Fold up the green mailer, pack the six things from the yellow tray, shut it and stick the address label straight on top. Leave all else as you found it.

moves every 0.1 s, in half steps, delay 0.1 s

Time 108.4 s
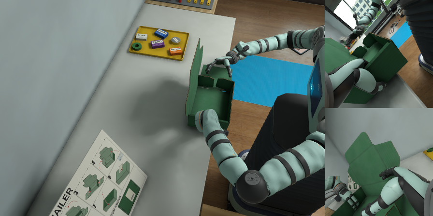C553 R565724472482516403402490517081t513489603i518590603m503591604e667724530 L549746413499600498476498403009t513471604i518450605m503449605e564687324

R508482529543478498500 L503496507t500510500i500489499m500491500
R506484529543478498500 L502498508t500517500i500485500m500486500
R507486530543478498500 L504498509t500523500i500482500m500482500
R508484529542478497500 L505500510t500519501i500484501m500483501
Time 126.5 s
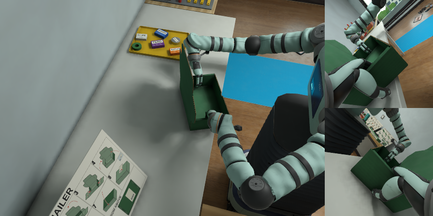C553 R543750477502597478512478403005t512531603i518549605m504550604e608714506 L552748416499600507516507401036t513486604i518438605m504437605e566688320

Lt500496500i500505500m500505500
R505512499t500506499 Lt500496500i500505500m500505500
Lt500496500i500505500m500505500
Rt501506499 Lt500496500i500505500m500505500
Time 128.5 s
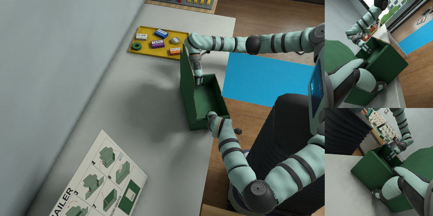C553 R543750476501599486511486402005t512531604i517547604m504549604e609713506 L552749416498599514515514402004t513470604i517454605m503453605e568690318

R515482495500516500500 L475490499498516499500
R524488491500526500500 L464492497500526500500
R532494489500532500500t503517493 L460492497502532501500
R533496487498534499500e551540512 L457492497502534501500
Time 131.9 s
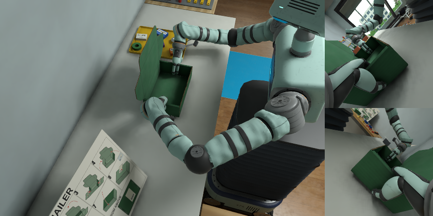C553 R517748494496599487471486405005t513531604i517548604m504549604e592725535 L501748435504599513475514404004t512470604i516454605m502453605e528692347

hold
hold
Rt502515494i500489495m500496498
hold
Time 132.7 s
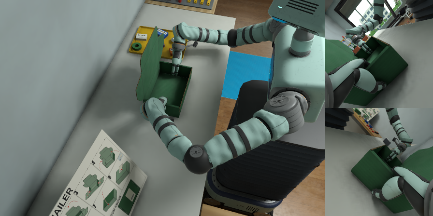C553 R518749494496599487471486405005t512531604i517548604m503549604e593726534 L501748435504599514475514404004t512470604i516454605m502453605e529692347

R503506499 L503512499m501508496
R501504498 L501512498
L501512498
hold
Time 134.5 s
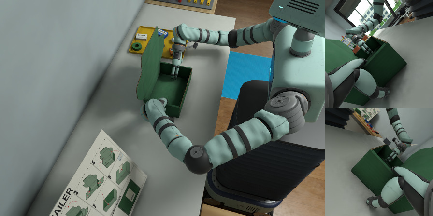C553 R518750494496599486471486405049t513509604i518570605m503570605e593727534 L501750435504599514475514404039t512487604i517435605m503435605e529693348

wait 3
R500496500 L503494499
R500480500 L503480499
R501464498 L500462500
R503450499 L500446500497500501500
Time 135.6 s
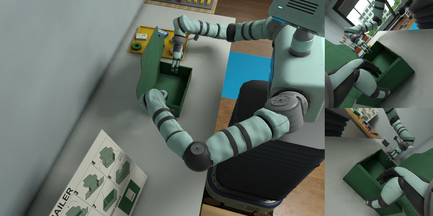C553 R517736494497599490471489405050t513508604i518570605m503571605e589719539 L501735435502599510475510404040t513487604i517434605m503434605e527684346

R513434510518518513500e503474523 L513440444491466492500
R514458511516520512500e509486520 L514454434492458490500
R513476510511516509500 L515468437492460490500
R508488507508508507500 L510480452494470494500
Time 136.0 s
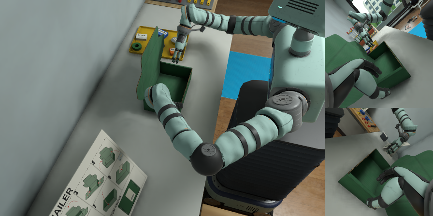C553 R519723496489599503460498408050t513508604i518570605m503571605e589713544 L503722424505600504498504400040t513487604i517434605m503434605e533670336

R504494505504504505500 L506486471496480495500
L505492484498490496500
L502494492498496499500
hold
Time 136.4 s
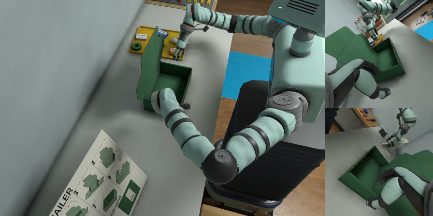C553 R520721497486599507456500410050t513508604i518570605m503571605e591712545 L504719416509600502515500401040t513487604i517434605m503434605e538666329

hold
R507502523500502500500t500499500i500501500m500501500 L503498499500500500500
R510508548500506500500t500493500i500507500m500507500
R514512574500510500500t500488500i500512500m500512500
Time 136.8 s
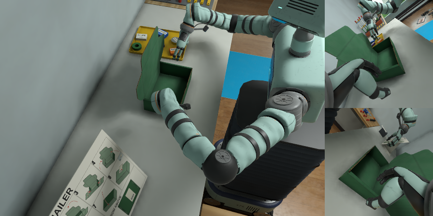C553 R520722499486599507455500411050t513508604i518570605m503571605e592712546 L504719416509600501515500401040t513487604i517434605m503434605e538665329

R514516593500512500500t500487500i500513500m500513500e546506521
R510516600500510500500e540506515
R503514603500508500500i500504500e529500513
R498514604501508498500e519494511
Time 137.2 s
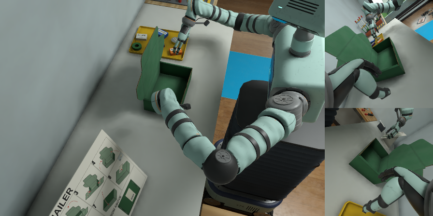C553 R522726521486599508448499414078t513494604i518585605m503584605e603713552 L504719416509600501515500401040t513487604i517434605m503434605e538665329

R494514602501508498500e508492507
R492512603502506501500
R491512600502506501500
R491514595502506501500
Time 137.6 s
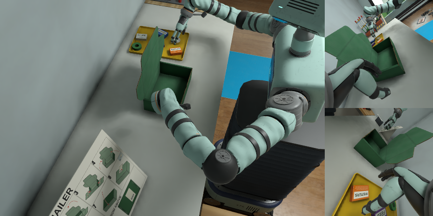C553 R521729541487599508444499417079t513494604i518585605m503585605e605711553 L504719416509600501515500401040t513487604i517434605m503434605e538665329

R491520584503506499500
R494530552
R499534521
R501520503502500501500
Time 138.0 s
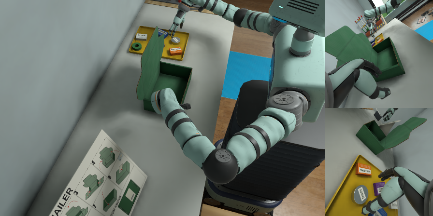C553 R519735558488599508441500419079t513494604i518585605m503585605e602709553 L504719416509600501515500401040t513487604i517434605m503434605e538665329

hold
hold
hold
R503498499
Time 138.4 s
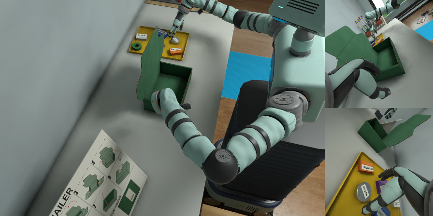C553 R519737559488599509441500419079t513494604i518585605m503585605e602711553 L504719416509600501515500401040t513487604i517434605m503434605e538665329

R504508498t500506500i500494500m500494500
R505524496
R505540496t500506500i500494500
R504548498t500506500i500494500m500495500
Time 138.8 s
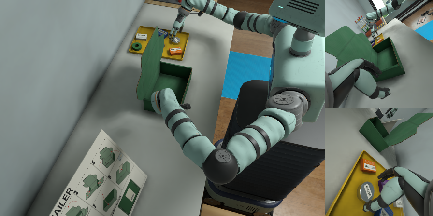C553 R519743559488599509442500419067t513499604i518579605m503580605e603713551 L504719416509600501515500401040t513487604i517434605m503434605e538665329

R503542499t500506500i500494500m500495500
R501526498t500506500i500494500m500495500
R501512498t500506500i500494500m500495500
R503504499t500506500i500494500m500495500
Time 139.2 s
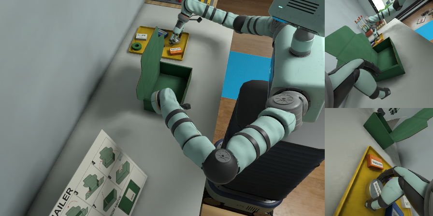C553 R519750559488599509442500419055t513506604i518572605m503574605e603716550 L504719416509600501515500401040t513487604i517434605m503434605e538665329

R503498499t500505500i500494500m500495500
Rt500505500i500495500m500495500
Rt499500500i500499500m500495500
Rm500495500
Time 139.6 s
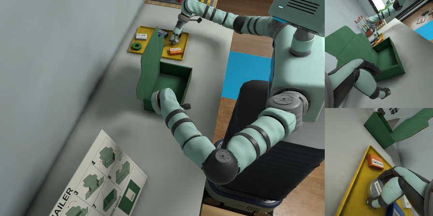C553 R519750559488599509441500419048t513509604i518569605m503569605e603716550 L504719416509600501515500401040t513487604i517434605m503434605e538665329

Rt500504500i500498500m501500500
Rt501513499i500493500m500499500
R503492499t502520498i499488499m500497499
R503484499t501521497i499487498m500494499
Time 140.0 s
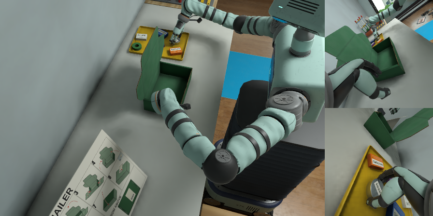C553 R519750559488599509441500419046t513510604i518569605m503569605e603716550 L504719416509600501515500401040t513487604i517434605m503434605e538665329

R501468498i499486498m500492499
R501452498i500485498e491486506
R503442499i500486498e492482509
R503438499e493476512
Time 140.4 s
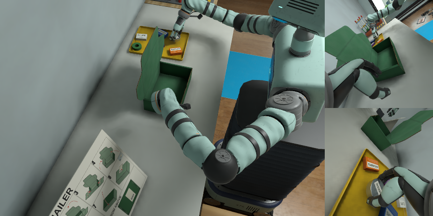C553 R519743559488599509441500419045t513511605i518568605m503568605e603714551 L504719416509600501515500401040t513487604i517434605m503434605e538665329

R503448499
R501462498
R501476498
hold
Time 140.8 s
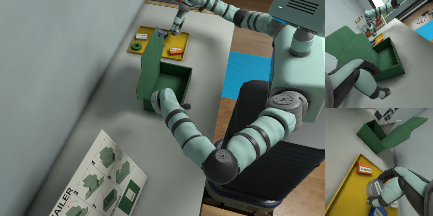C553 R519733559488599509441500419044t513511605i518568605m503568605e603709554 L504719416509600501515500401040t513487604i517434605m503434605e538665329

hold
hold
R505492477500498500500
R507488450500496500500
R510484426500492500500
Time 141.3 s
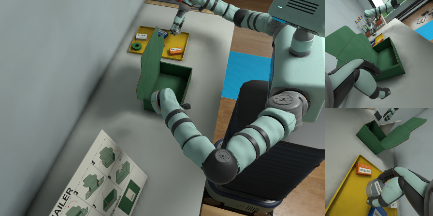C553 R520733557488599509442500419044t513511605i518568605m503568605e603709554 L504719416509600501515500401040t513487604i517434605m503434605e538665329

R511480408500490500500
R512480400500490500500
R510480399499488502500e491514488
R508482397497488501500e482514484
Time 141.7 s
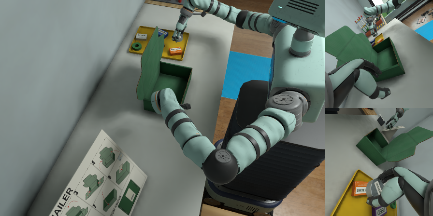C553 R522729538487599509447501415044t513511605i518568605m503568605e605711553 L504719416509600501515500401040t513487604i517434605m503434605e538665329

R507484396498488499500e475510483
R504488397498486499500
R502490396497486501500
R499492397497486501500
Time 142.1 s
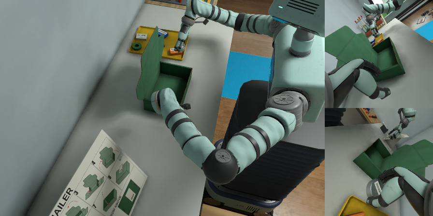C553 R523727513486599507456501410044t513511605i518568605m503568605e599714549 L504719416509600501515500401040t513487604i517434605m503434605e538665329

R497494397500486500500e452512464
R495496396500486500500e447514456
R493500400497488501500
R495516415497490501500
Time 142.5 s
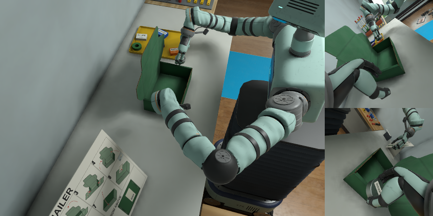C553 R522726490485599506466501406044t513511605i518568605m503568605e588716541 L504719416509600501515500401040t513487604i517434605m503434605e538665329

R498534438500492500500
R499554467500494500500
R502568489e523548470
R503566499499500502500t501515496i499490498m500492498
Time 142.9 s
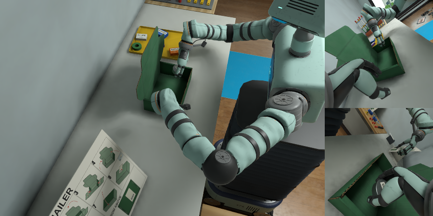C553 R520734479486599505471501404029t513521604i518559604m503564605e587721535 L504719416509600501515500401040t513487604i517434605m503434605e538665329

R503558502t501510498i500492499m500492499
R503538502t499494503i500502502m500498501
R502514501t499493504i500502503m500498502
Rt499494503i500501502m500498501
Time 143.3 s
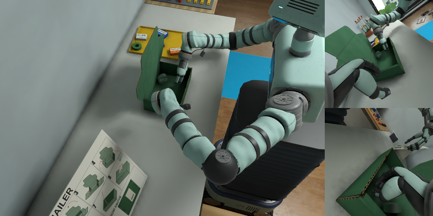C553 R521747479485599505471500404007t514534601i518550603m503556604e592728531 L504719416509600501515500401040t513487604i517434605m503434605e538665329

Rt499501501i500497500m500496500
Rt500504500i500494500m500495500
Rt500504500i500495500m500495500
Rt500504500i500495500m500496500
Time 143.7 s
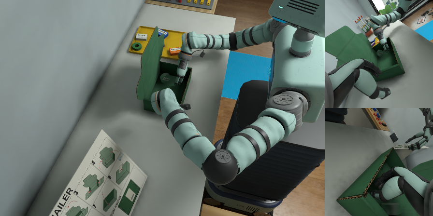C553 R521747479485599505471500404011t513529604i517551605m503553605e592728531 L504719416509600501515500401040t513487604i517434605m503434605e538665329

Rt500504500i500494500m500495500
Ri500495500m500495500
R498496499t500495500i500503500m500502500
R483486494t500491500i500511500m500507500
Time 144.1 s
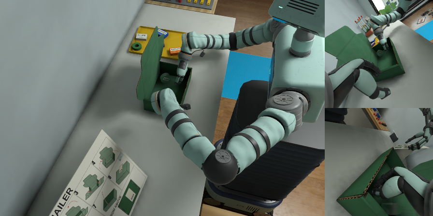C553 R521747479485599505471500404001t513533604i518545606m503548605e592728531 L504719416509600501515500401040t513487604i517434605m503434605e538665329

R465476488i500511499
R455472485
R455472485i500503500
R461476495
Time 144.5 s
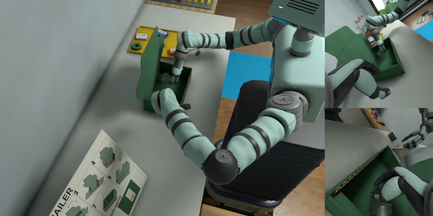C553 R514744476485599505471500404016t513525604i518554605m503554605e585725528 L504719416509600501515500401040t513487604i517434605m503434605e538665329

R467482508
R475488518
R482494522
R488496523
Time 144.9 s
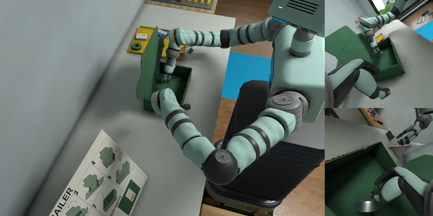C553 R505740478485599505471500404018t513524604i518555606m503555605e578720526 L504719416509600501515500401040t513487604i517434605m503434605e538665329

R491492523
R495482516
R501470505
R513454494e491486504
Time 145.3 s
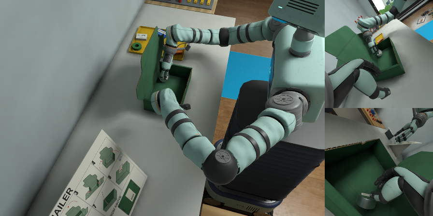C553 R503739481485599505471500404018t513524604i518555606m503555605e578718527 L504719416509600501515500401040t513487604i517434605m503434605e538665329

R524444484
R525448482
R523460486
R514478492
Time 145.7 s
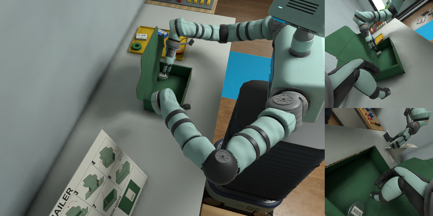C553 R506728479485599505471500404018t513524604i518555606m503555605e576715529 L504719416509600501515500401040t513487604i517434605m503434605e538665329

hold
hold
hold
hold
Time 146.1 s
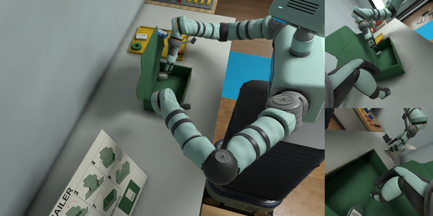C553 R508726478485599505471500404018t513524604i518555606m503555605e576713530 L504719416509600501515500401040t513487604i517434605m503434605e538665329

hold
hold
R503496502
hold
R502496501
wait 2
R508496514500496500500t500494500i500506500m500506500
R518496536500492500500t500488500i500511500m500512500
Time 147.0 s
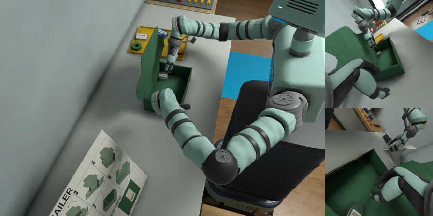C553 R508726478485599505471500404018t513524604i518555606m503555605e577713531 L504719416509600501515500401040t513487604i517434605m503434605e538665329

R527498563500490500500t500483500i500516500m500516500
R535498582500486500500t500481500i500518500m500518500e538498542
R537496593500482500500t500485500i500514500m500514500e541496544
R539498598500482500500t500491500e541490544
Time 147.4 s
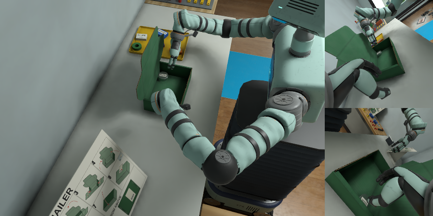C553 R513726490484599503478500402048t513509605i518570606m503570605e582713538 L504719416509600501515500401040t513487604i517434605m503434605e538665329

R535500601499480497500e539486540
R532502601501478498500
R522506602500478500500
R509512604501474498500
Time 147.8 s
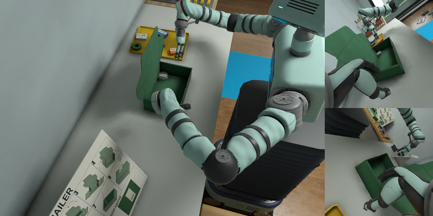C553 R521726515484599500496500400066t513500605i518578606m503579605e593709549 L504719416509600501515500401040t513487604i517434605m503434605e538665329

R499520598501472498500
R488528589500474500500
R489536564503480499500
R496538530
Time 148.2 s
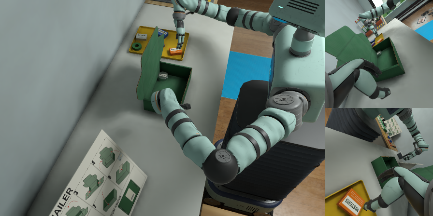C553 R520731533484599496513498401066t513500605i518578606m503579605e590704550 L504719416509600501515500401040t513487604i517434605m503434605e538665329

R500528507
R503510499502500501500
R503500499
hold
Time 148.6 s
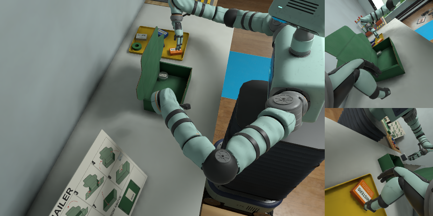C553 R519737537485599497518500402066t513500605i518578606m503579605e589705548 L504719416509600501515500401040t513487604i517434605m503434605e538665329

hold
hold
R496514502t500503500i500498500m500497500
R492534505500502500500t500505500i500497500m500495500
R495546501e487526476
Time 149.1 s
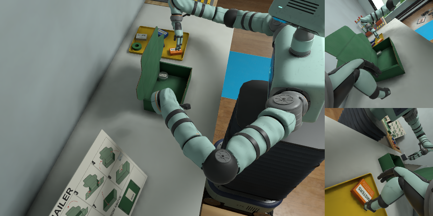C553 R518739537485599497517500402065t513500605i518578606m503578605e588706547 L504719416509600501515500401040t513487604i517434605m503434605e538665329

R500546500t500505500i500497500m500495500
R503534499t500505500i500497500m500495500
R503520499i500497500m500495500
R503508499t500504500i500497500m500495500
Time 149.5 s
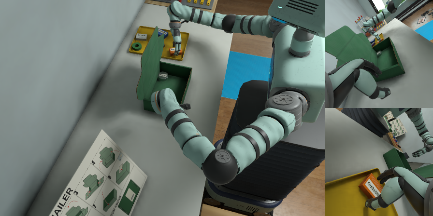C553 R517749538485599497517499401054t513506605i518574606m503572605e587711543 L504719416509600501515500401040t513487604i517434605m503434605e538665329

Rt500504500i500497500m500495500
Rt500504500i500497500m500495500
Rt500504500i500496500m500495500
Rt500504500i500496500m500495500
